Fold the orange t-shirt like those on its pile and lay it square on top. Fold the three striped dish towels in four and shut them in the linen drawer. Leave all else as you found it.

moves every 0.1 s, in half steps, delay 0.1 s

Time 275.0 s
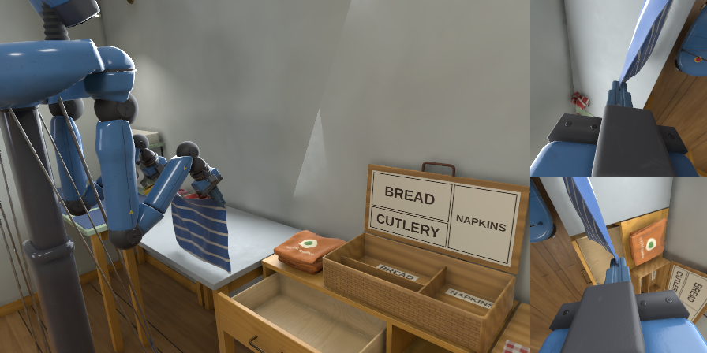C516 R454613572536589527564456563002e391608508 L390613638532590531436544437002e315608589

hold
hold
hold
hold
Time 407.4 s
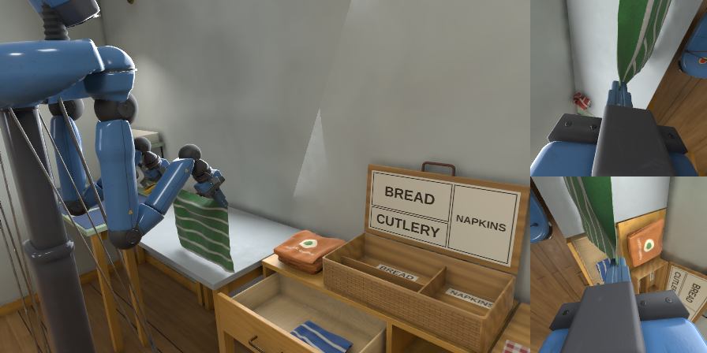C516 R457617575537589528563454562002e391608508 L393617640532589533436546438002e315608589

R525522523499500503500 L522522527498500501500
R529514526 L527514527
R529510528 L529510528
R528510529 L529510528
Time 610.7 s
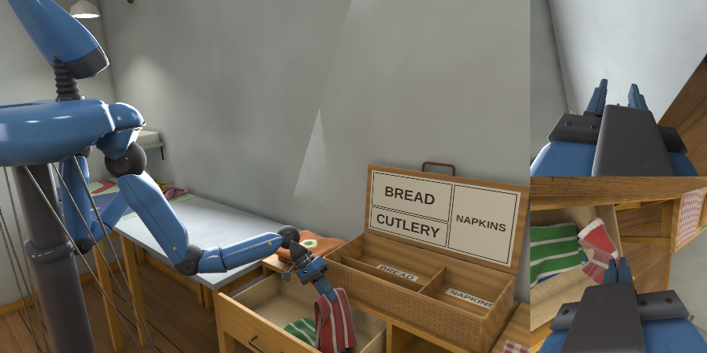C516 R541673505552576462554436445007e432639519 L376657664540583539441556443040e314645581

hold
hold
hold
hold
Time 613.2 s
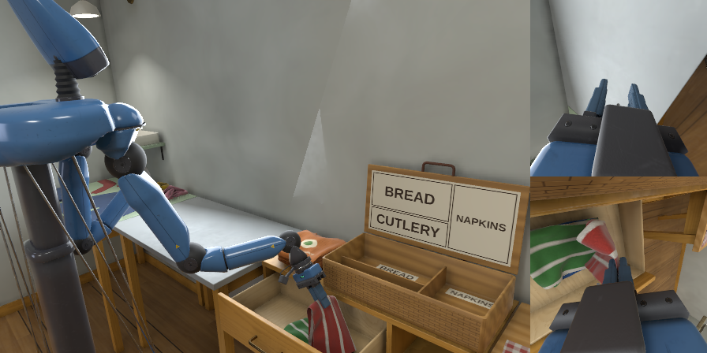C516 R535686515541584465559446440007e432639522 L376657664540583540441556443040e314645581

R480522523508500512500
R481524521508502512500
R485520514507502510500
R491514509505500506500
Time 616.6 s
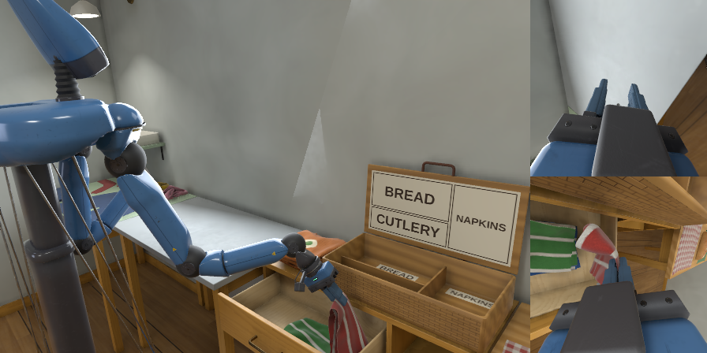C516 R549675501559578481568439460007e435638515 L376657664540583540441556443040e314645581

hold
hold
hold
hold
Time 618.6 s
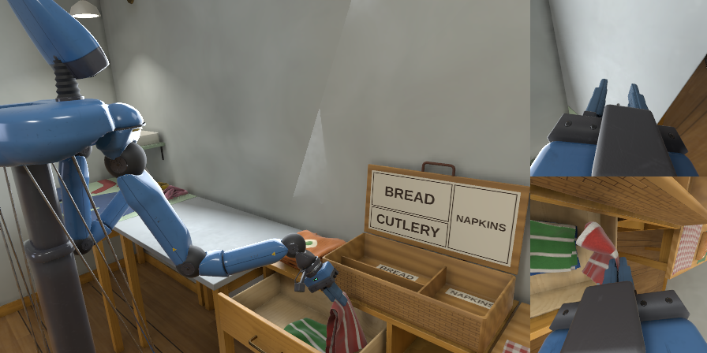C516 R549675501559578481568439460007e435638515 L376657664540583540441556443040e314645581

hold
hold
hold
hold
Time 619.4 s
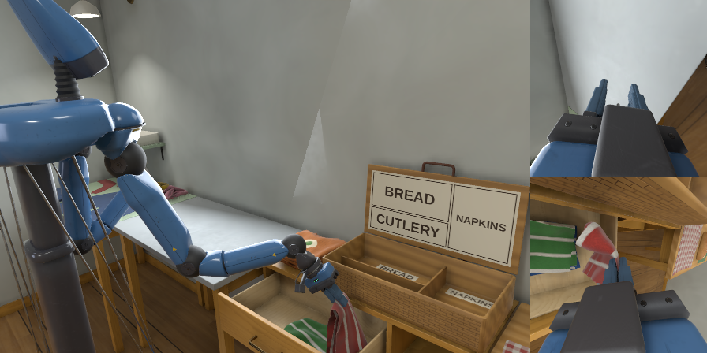C516 R549676500559578481568439460007e435638514 L376657664540583540441556443040e314645581

R506528495
R497530504
R488526512499502503500
R482520518
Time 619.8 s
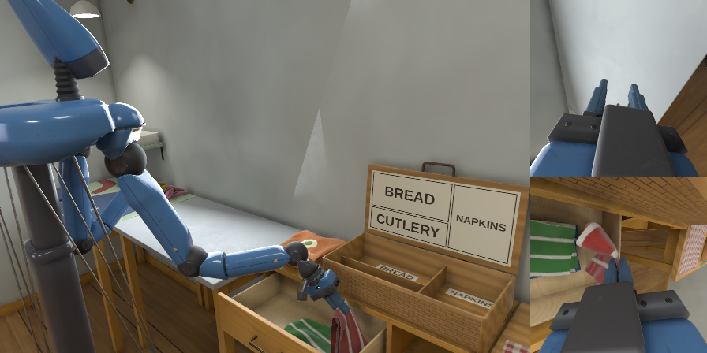C516 R549683501558579480568439459007e435638515 L376657664540583540441556443040e314645581

R479518521500502504500
R478516524501502506500
R477514525501502506500
R477512525503504505500
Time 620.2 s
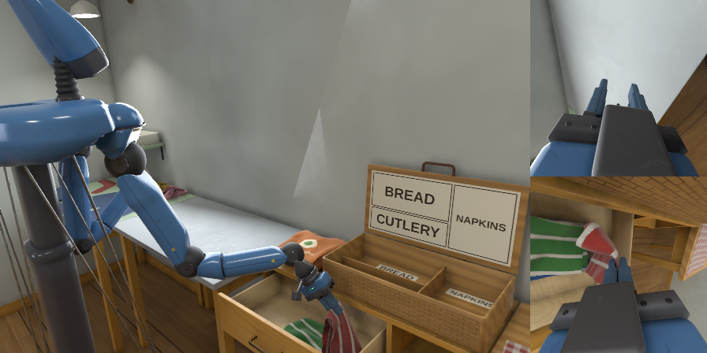C516 R544687506555581479570442458007e432639517 L376657664540583540441556443040e314645581

R477512525504504507500
R474512524503506510500
R475510526503506510500
R477508525503506510500
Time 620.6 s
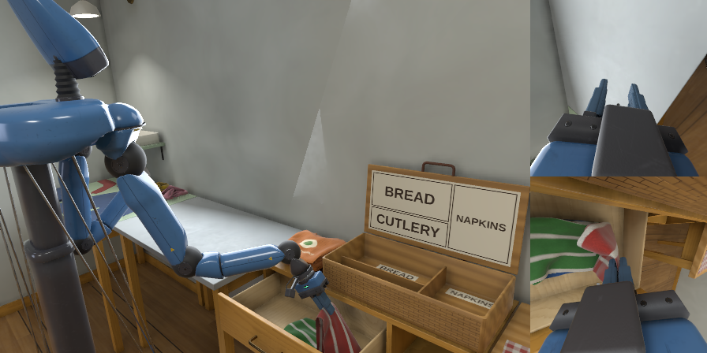C516 R539689512549585479571447454007e430640518 L376657664540583540441556443040e314645581

R477510525503508510500
R475510526503508510500
R475512526503508510500
R477512525503508510500
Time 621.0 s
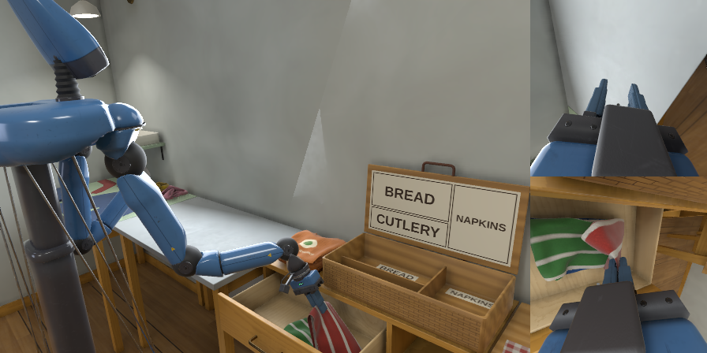C516 R534691517542588478572453449007e430640520 L376657664540583540441556443040e314645581

R478512522503506510500
R480510519503506510500
R487508513
R495504507501502502500
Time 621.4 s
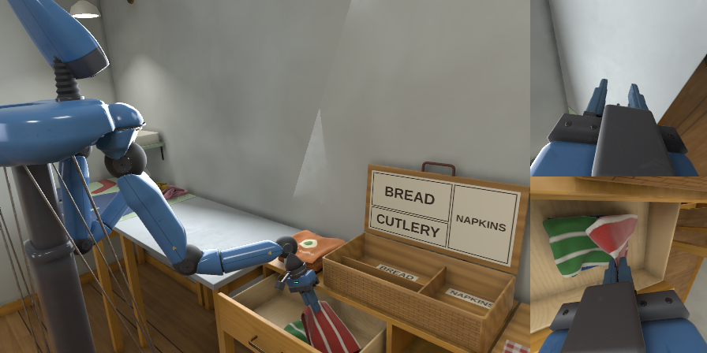C516 R529694521535591477572459445007e430640521 L376657664540583540441556443040e314645581

hold
hold
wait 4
R496504504502500504500
R491508509503502505500
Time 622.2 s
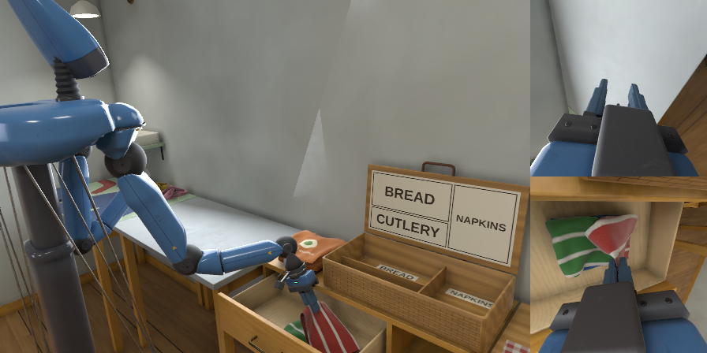C516 R529694522534591478572459444007e430639522 L376657664540583540441556443040e314645581

R488514512504504507500
R485518514506504508500
R484520517507504510500
R485522514505504511500
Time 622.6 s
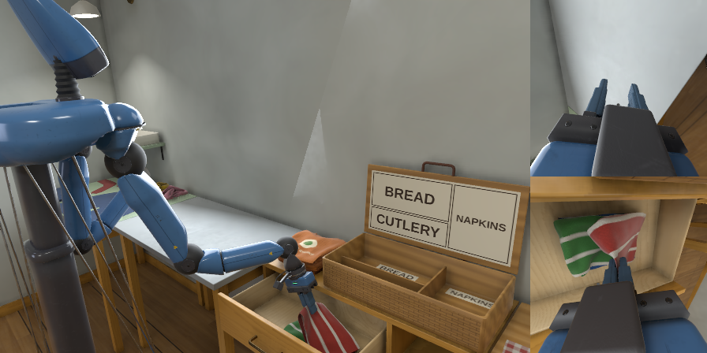C516 R526698525528594480573465441007e431639522 L376657664540583540441556443040e314645581

R487520513
R487520513502502504500
R488522512503502501500
R488522512
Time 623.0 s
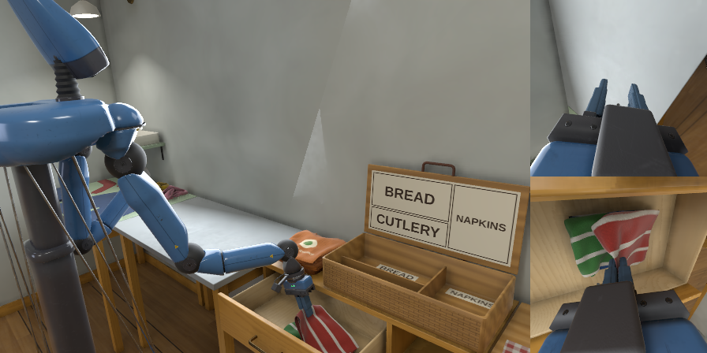C516 R523703528524595481573470438007e431639523 L376657664540583540441556443040e314645581

R488520512499502498500
R487520511496502496500
R489518510491502491500
R490516512488502486500
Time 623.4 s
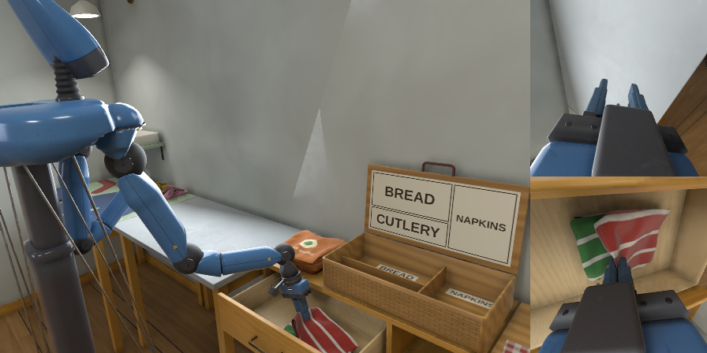C516 R520708531526594479571467438007e428640524 L376657664540583540441556443040e314645581

R490512512488500484500
R489512510486500485500
R492508506489502487500
R495506503494502492500
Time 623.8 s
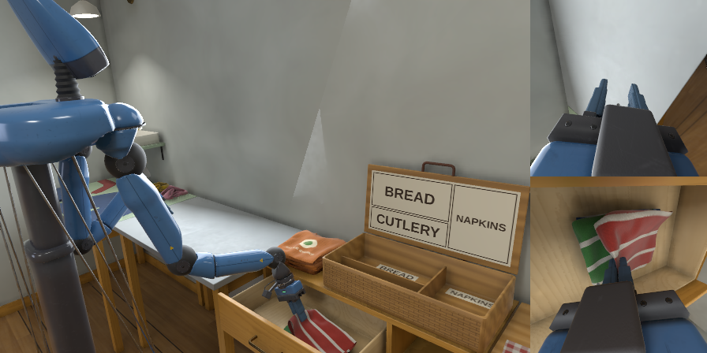C516 R519710533535589471567454441007e424641525 L376657664540583540441556443040e314645581

R499502503
hold
hold
hold
hold
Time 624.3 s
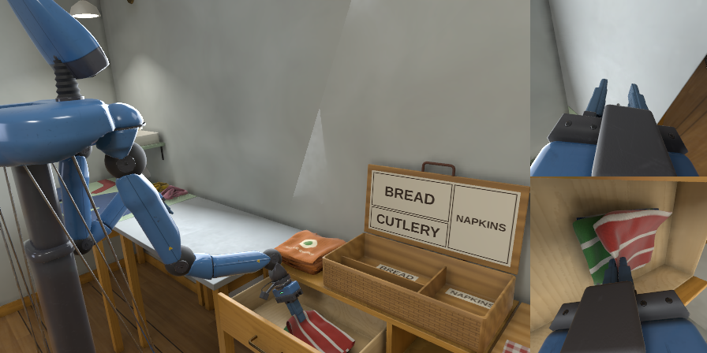C516 R518711533538587468565450442007e423642525 L376657664540583540441556443040e314645581

R498500501496500496500
R497504504491502491500
R494506505488504488500
R494506505484504486500
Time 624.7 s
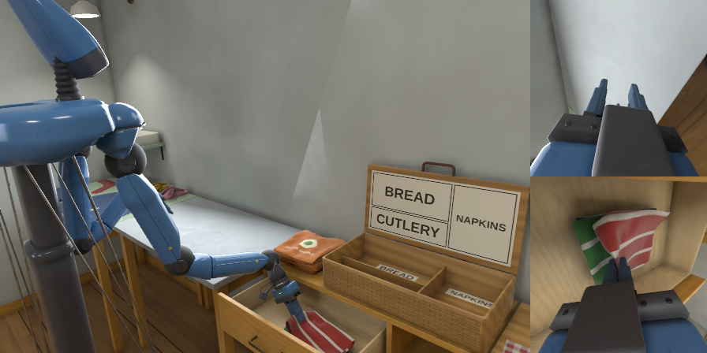C516 R518712534542583464562445444007e422642526 L376657664540583540441556443040e314645581

R493506508483504484500
R493508508484504486500
R494506505484504486500
R496504504485504483500
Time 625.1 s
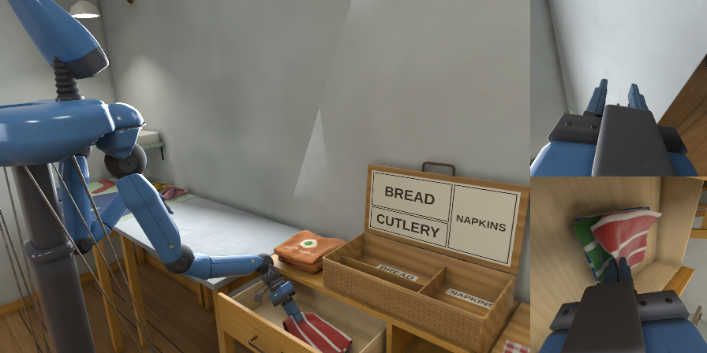C516 R516714535550571451552430451007e421642529 L376657664540583540441556443040e314645581

R495504507485504483500
R494506505484504486500
R495504503488502488500
R497502504491502491500
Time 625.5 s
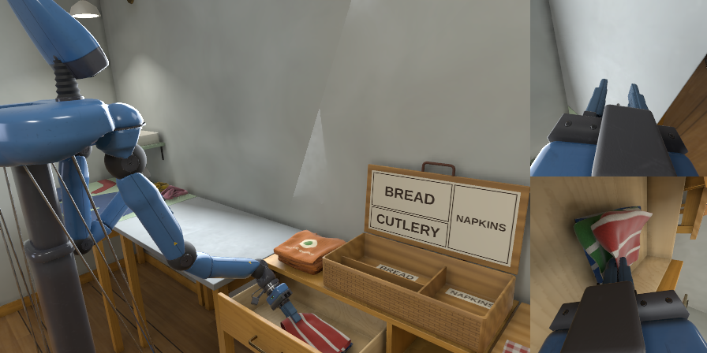C516 R515715536556559443542420458006e423640532 L376657664540583540441556443040e314645581

hold
hold
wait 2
R502498499500500500510
R501496497500500500518
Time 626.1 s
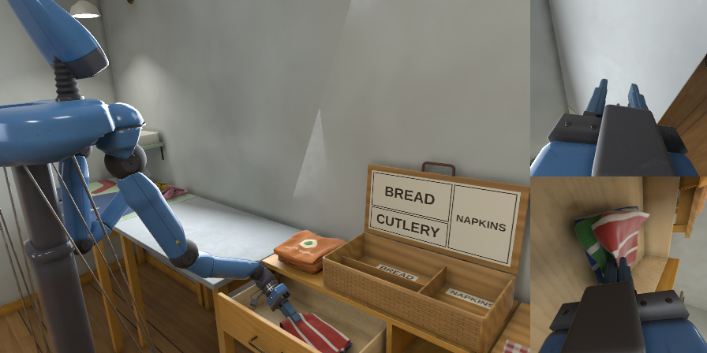C516 R515715537557557441540418459006e424640534 L376657664540583540441556443040e314645581

R503494496
R503494496500500500520
R501494497
R501496497
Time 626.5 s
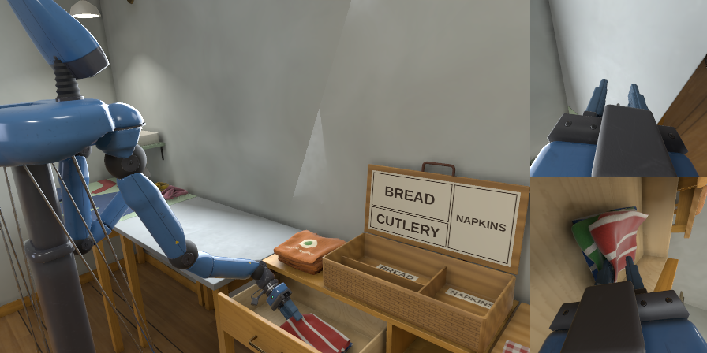C516 R515714536557557441540418459026e423640533 L376657664540583540441556443040e314645581

hold
R498498501
R494498505
R490496512
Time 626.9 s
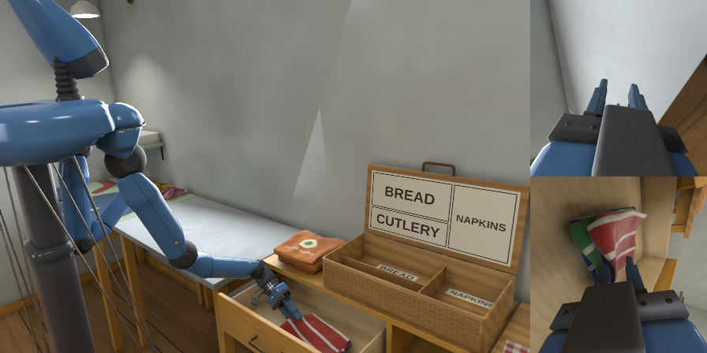C516 R515713536557557441540418459027e423640533 L376657664540583540441556443040e314645581

R484494517
R479492521503500501500
R478490522504500504500
R479486521505500506500
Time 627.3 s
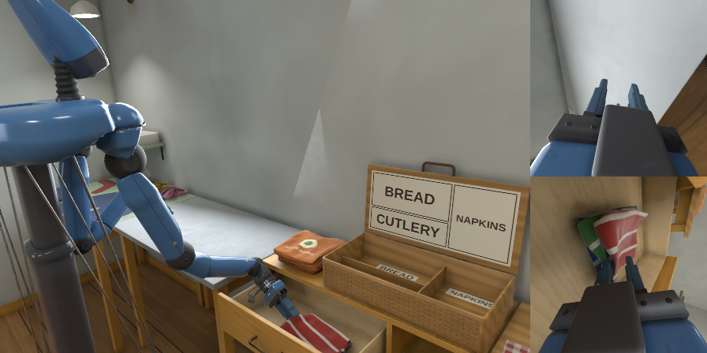C516 R512712539557558442541419458026e421641533 L376657664540583540441556443040e314645581

R482484518511500508500
R484480517514498511500
R484478512514496511500
R487474509516498510500
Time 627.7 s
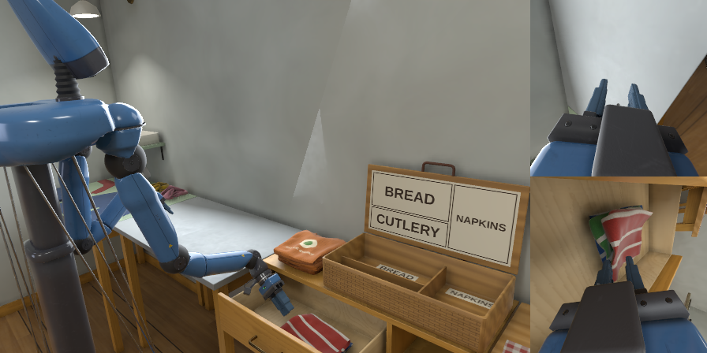C516 R508709544553566447546425453026e416643530 L376657664540583539441556443040e314645581

R490474507517498512500
R491474504514498511500
R495478503511498508500
R496484502507498505500
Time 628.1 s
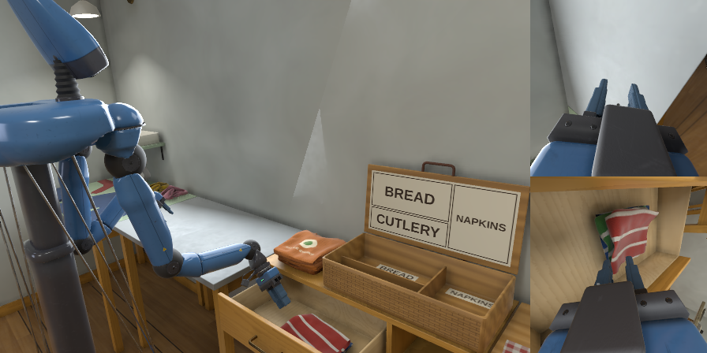C516 R505702546548577457554436445026e412644526 L376657664540583540441556443040e314645581

hold
hold
hold
hold
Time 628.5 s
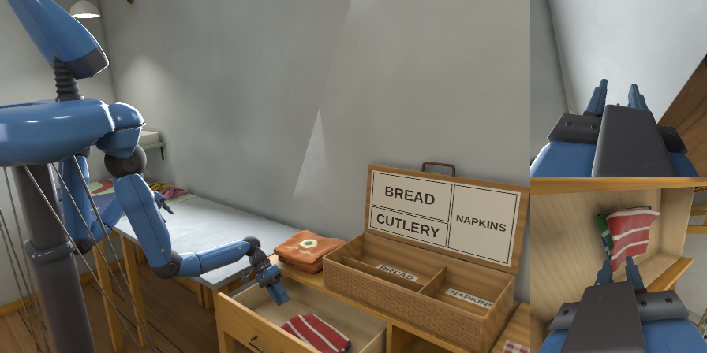C516 R504701546547579459555438444026e411644525 L376657664540583540441556443040e314645581

R500482496506500504500
R499464489514498506500
R500448482520496508500
R500440473525494510500
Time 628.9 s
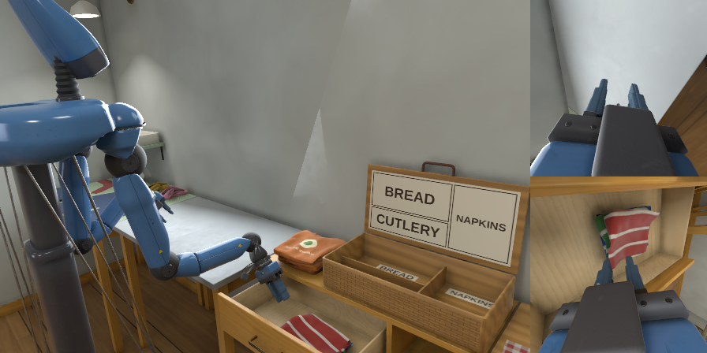C516 R504696544544583466558444440026e410645524 L376657664540583539441556443040e314645581

R497446468529494513500
R498456465530494512500
R499468458529494510500
R497478450531496509500
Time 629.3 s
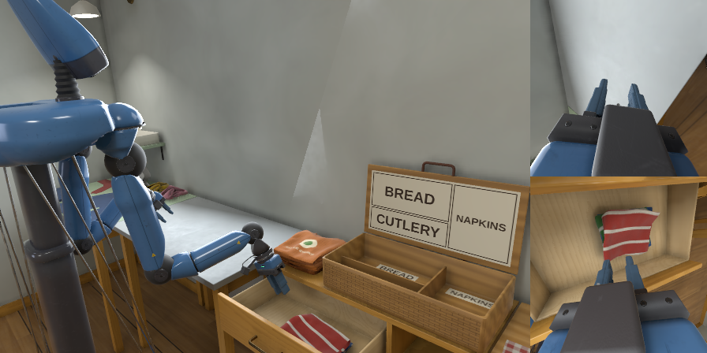C516 R504684536537592491566467432026e407645519 L376657664540583539441556443040e314645581

R496482442531498509500
R493486436531498509500
R490488436531498509500
R486490436531498509500
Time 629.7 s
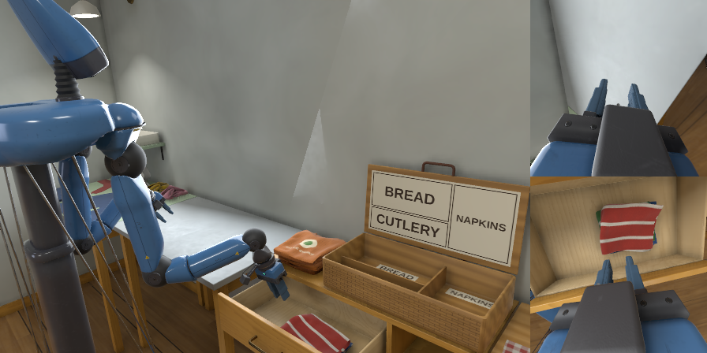C516 R502680522530594515569489428026e407645515 L376657664540583539441556443040e314645581

R480494438532498506500
R473500442531500505500
R465508444528500502500
R459516444523502497500
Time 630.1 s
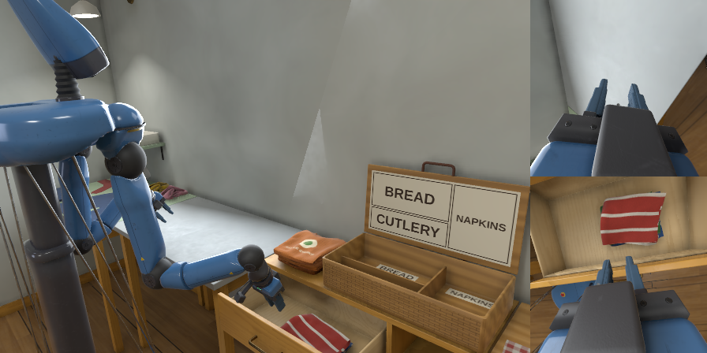C516 R497680509527589537569509429026e407645512 L376657664540583539441556443040e314645581

R456522448522504496500
R459530453524504495500
R471544465524504495500
R483556479524504495500
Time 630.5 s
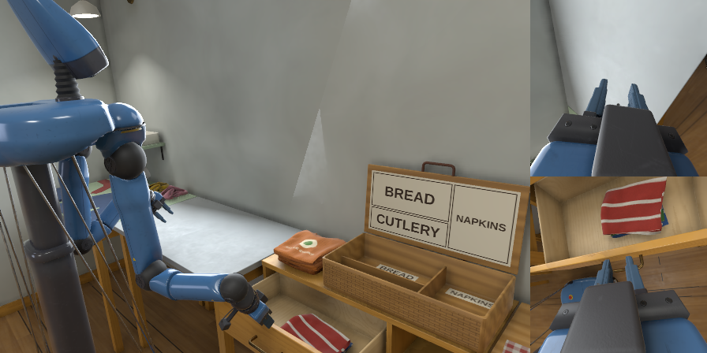C516 R488687498532579553568520429026e403646512 L376657664540583539441556443040e314645581

R497566495520502495500
R506568504513502496500
R512550512507502496500
R514528515502502499500
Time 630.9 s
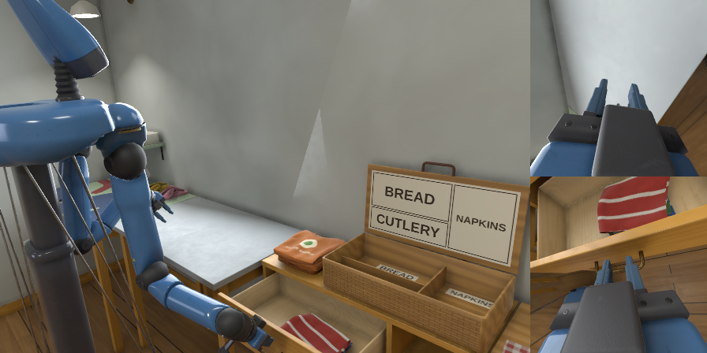C516 R489701499536571561568526431026e405645510 L376657664540583539441556443040e314645581

R510512511
hold
hold
hold
R504500504
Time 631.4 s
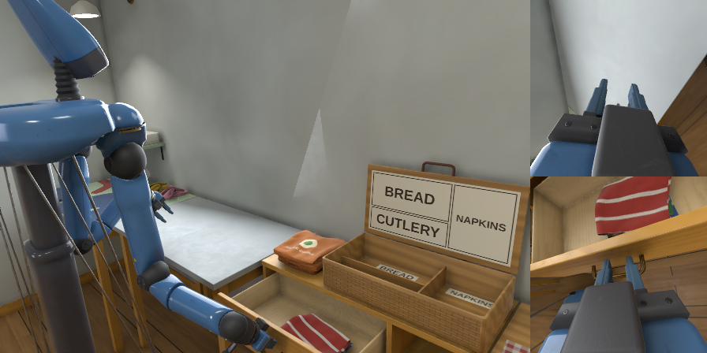C516 R490702500536571561567526431026e405645510 L376657664540583540441556443040e314645581

R510500511
R513500513
R515500513
R520500517
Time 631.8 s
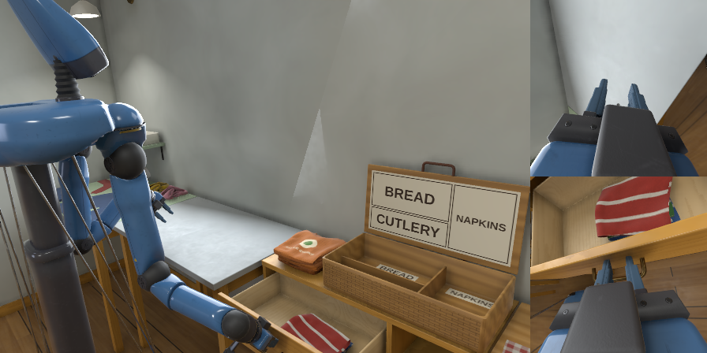C516 R492703502536571561567526431026e406645510 L376657664540583540441556443040e314645581

R523500520
R528500524
R530500530
R534500532
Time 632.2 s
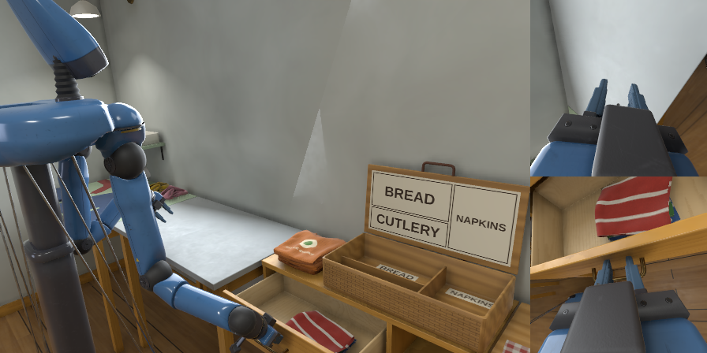C516 R497703507536571561567526431026e409645509 L376657664540583540441556443040e314645581

R535498534
R538498537
R539500539
R539500539
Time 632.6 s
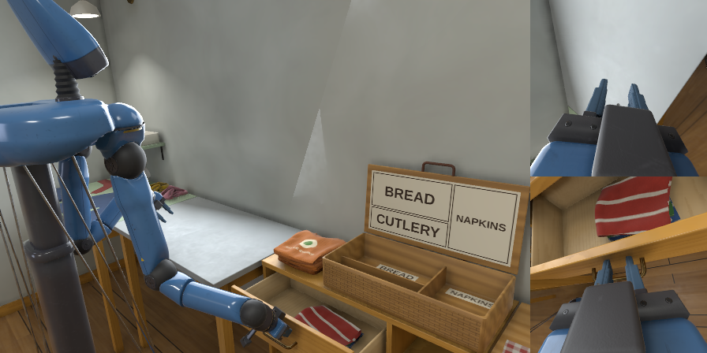C516 R505703515535571561567526431026e413644509 L376657664540583540441556443040e314645581

R539500539
R539500539
R539498539
R539498539
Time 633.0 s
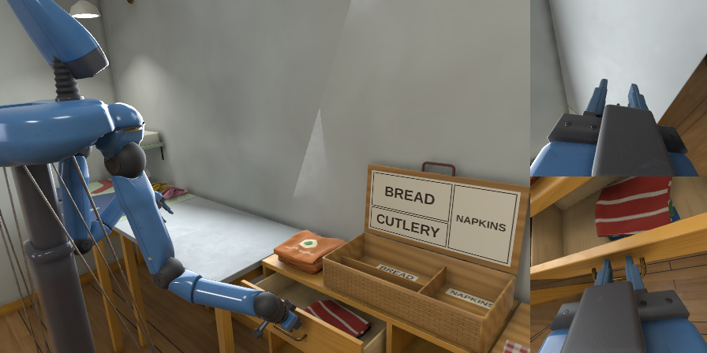C516 R514703523536571561567526430027e419643510 L376657664540583540441556443040e314645581

R539500539
R538500537
R537500535
R537500535
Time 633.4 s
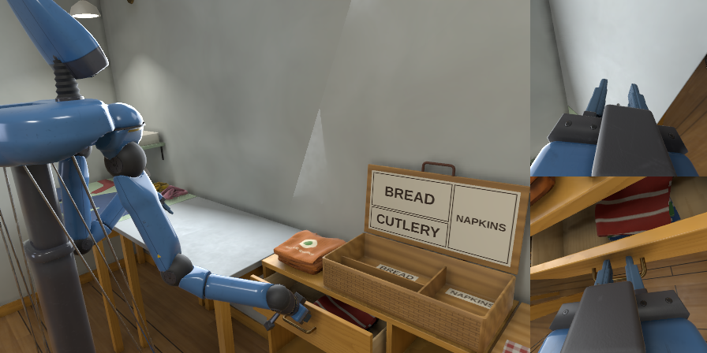C516 R522703531536571561567526431027e427641510 L376657664540583540441556443040e314645581

R535500534
R530498530
R529498526
R525500523
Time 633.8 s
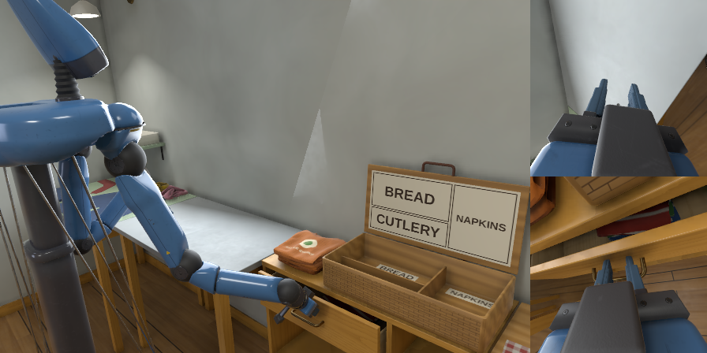C516 R529703538535571561567526431027e432639511 L376657664540583540441556443040e314645581

R521498521
R517498516
R516500514
R512500512
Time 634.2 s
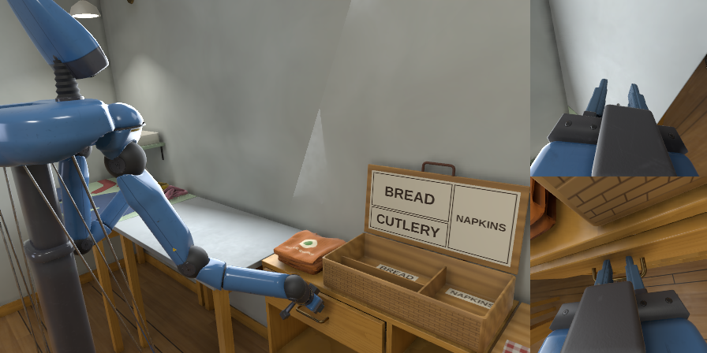C516 R534703542535571561567526430027e438636513 L376657664540583540441556443040e314645581

R509500509
R508500507
R508500507
hold
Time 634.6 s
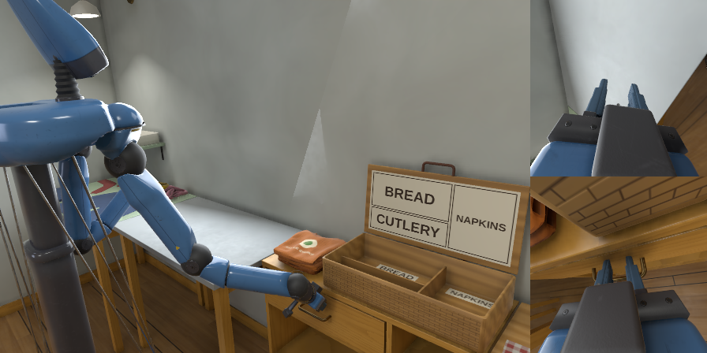C516 R536703544535571561567526430026e439635513 L376657664540583540441556443040e314645581

R504498504
hold
hold
R507500505 L501500502
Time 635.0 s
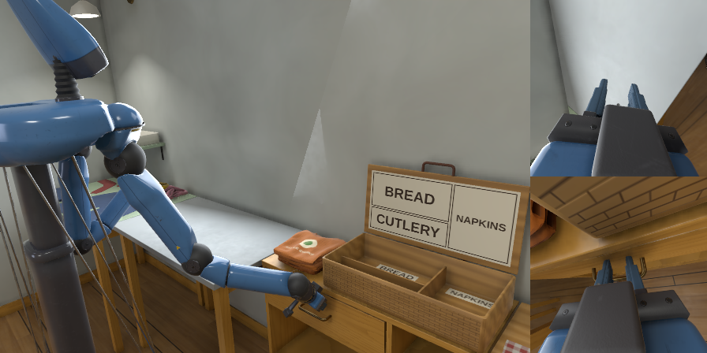C516 R536703544535571560567526430026e439635513 L376657664540583540441556443040e314645581

hold
R508500507
R509498509
hold
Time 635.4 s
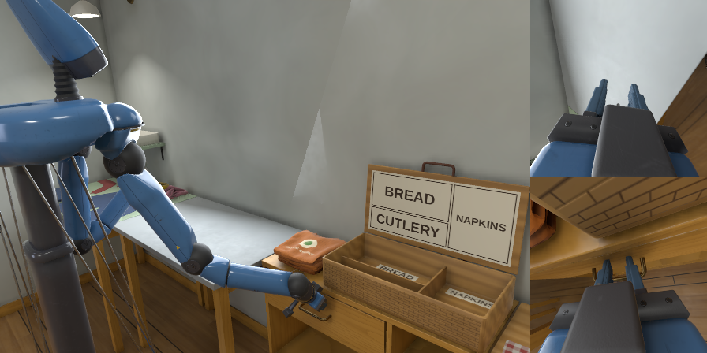C516 R536703544535571560567526430026e440635513 L376657664540582540441557443040e314645581

hold
hold
R498496496
R486490485502500499506
R467480470498500501500
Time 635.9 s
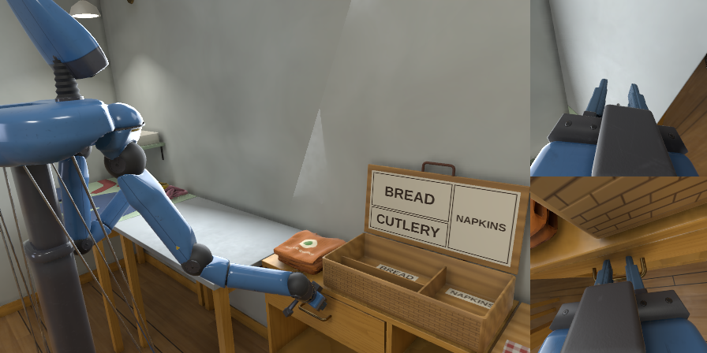C516 R535702543535571561567526431026e438636513 L376657664540583540441556442040e314645581

R455470460496498500515
R455462460494498501500
R461456461492498502523
R464452464490498503500
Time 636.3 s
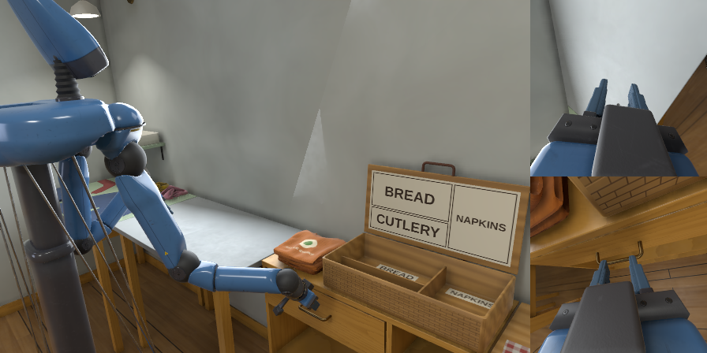C516 R526693534534574557568523430050e427641512 L376657664540582540441557443040e314645581

R465452466491498504506
R464452469489498505500
R462450468486496507506
R460450469485496510500
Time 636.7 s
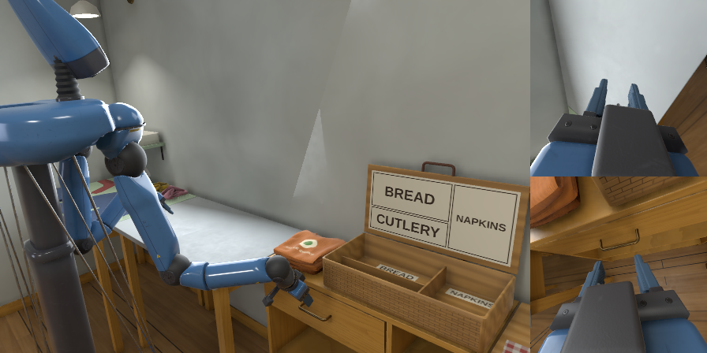C516 R518682527531581551568519429062e421642511 L376657664540583540441556443040e314645581

R462448472485496510506
R462448474485496510500
R463450476485498510500
R471460483488498508500
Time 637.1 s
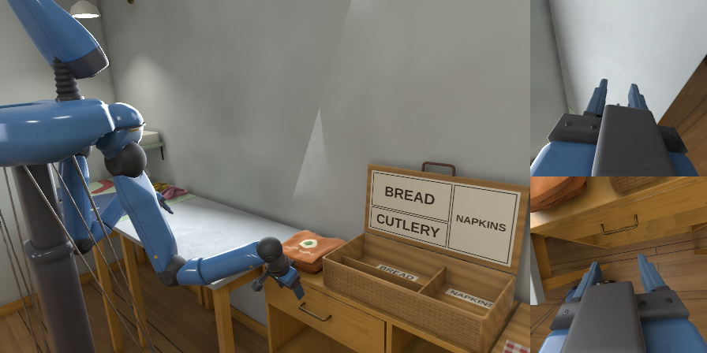C516 R509671521524588541569515429068e420643511 L376657664540583540441556443040e314645581

R480472487492498506500
R490484494
R496496497498500501503
R500500500
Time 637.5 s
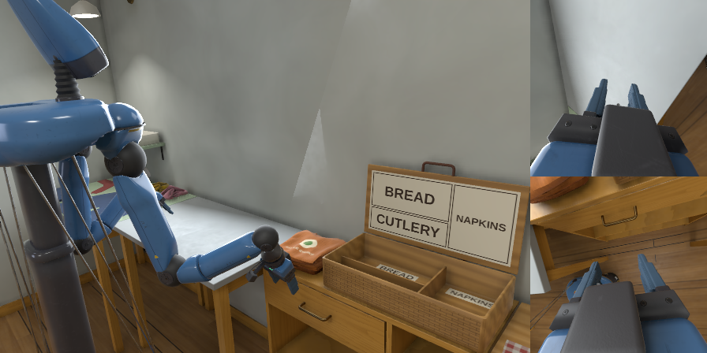C516 R507667519522590538569514429068e421643511 L376657664540583540441556443040e314645581

hold
hold
hold
hold
